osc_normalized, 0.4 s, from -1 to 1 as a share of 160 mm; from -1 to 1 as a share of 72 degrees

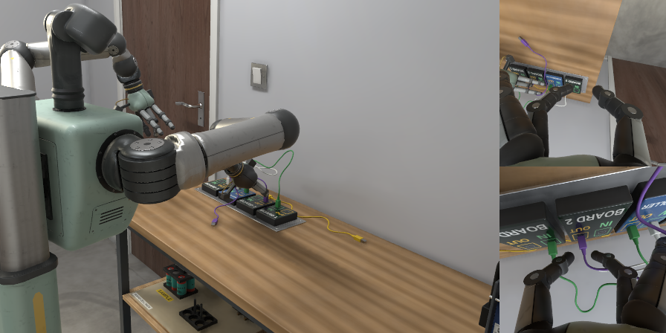R 697 -38 858, 77 -5 -64, 18 97 13, 25, tips 0 -23 145, 23 102 129, 0 21 147, -23 103 129. L 533 303 1020, 25 -21 -94, 17 97 -17, 29, tips 0 24 145, 23 -103 129, 0 -23 147, -23 -103 129. Base. Camera -530 -946 1427, 75 59 -30, 62 -78 4

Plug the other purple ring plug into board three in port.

[-0.179, -0.232, 0.410, -0.029, 0.050, 0.047, 0.52, 0.000, 0.000, 0.000, 0.000, 0.000, 0.000, 0.000, 0.000, 0.000, 0.000, -0.011, 0.005, 0.074, -0.604, -0.265, -0.116, 0.320, 0.251, 0.53, 0.000, 0.000, 0.000, 0.000, 0.000, 0.000, 0.000, 0.000, 0.000, 0.000, 0.000, 0.000, 0.000, 0.000, 0.000]
